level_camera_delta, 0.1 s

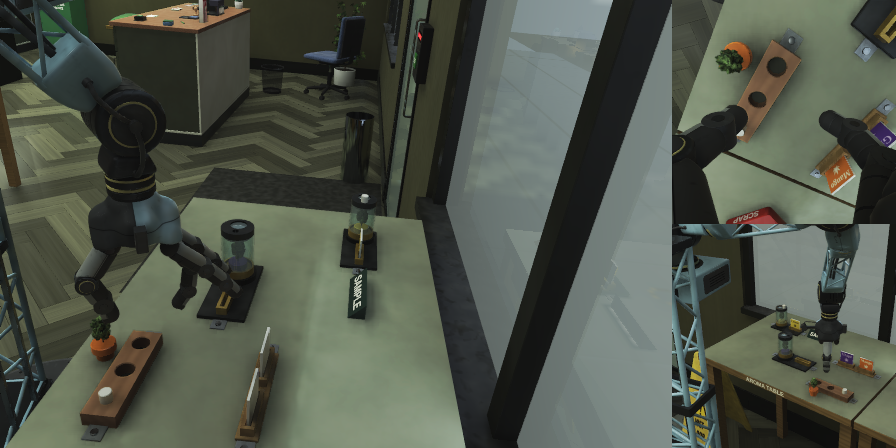R -240 466 607, 0 100 1, 90 -1 43, 72, tips 0 -49 175, 30 124 157, 0 46 178, -30 124 157. Camera 1446, 4 46 89, 100 -8 0

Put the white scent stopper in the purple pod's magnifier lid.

R482521446499532500501t500499500i500500500m500501499r500500500
